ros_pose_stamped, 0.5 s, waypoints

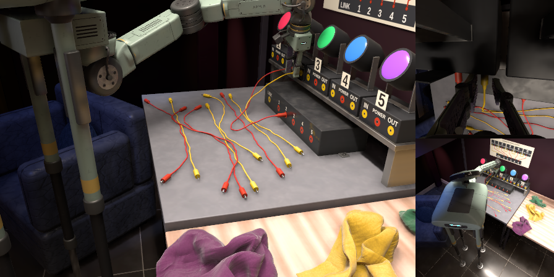R 839 -225 157, 20 18 -96, -47 -84 -26, 26. Base. Camera -224 -979 516, 60 67 -44, 75 -66 0
pose: {position: {x: 0.8387, y: -0.2253, z: 0.1571}, orientation: {x: -0.957, y: 0.255, z: -0.076, w: 0.115}}
gripper: {position: 0.0262}
base: {forward: 0.0000, left: 0.0000, turn_left: 0.000}

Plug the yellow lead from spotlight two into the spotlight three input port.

pose: {position: {x: 0.7570, y: -0.2227, z: 0.1819}, orientation: {x: -0.936, y: 0.330, z: -0.081, w: 0.094}}
base: {forward: -0.0003, left: 0.0002, turn_left: 0.000}
